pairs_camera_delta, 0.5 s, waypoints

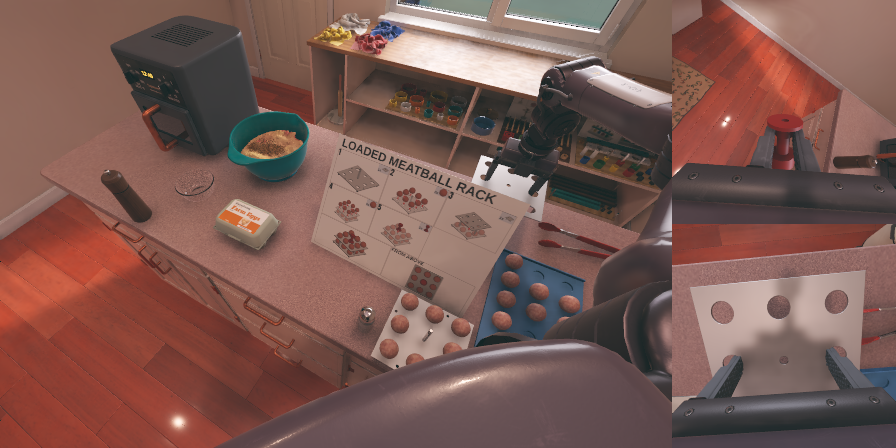R 447 -101 771, 4 55 84, 88 38 -29, 96. L -633 116 344, -63 9 77, 16 -96 25, 21. Base. Head -23 53. Camera 692, 0 -60 -80

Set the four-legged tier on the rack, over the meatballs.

R: position x=-1 y=-1 z=+0 grip=-16 | L: position x=-1 y=+0 z=+1 rotation rx=+0.0 ry=+0.1 rz=+0.0 grip=-11 | base forward=-5 left=+0 turn_left=-2.4
